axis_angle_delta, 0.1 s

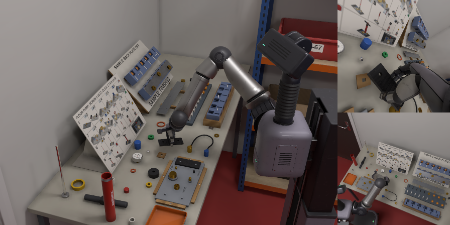R 447 -298 73, 0 0 -100, 28 -96 0, 39, tips 13 10 105, 17 62 105, 3 62 106, -11 60 102. Base. Camera 400 1149 1126, 3 -85 -53, -100 -4 0

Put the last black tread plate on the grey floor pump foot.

position: -0.2 2.4 0.4; rotation: 0.00 0.00 1.00 12.5; gripper: 2.4; thumb: -0.1 1.6 -0.3; index: 0.1 -0.9 -0.2; middle: 0.0 -0.5 -0.1; ring: 0.0 -0.1 0.0
base: 0.0 0.0 0.0
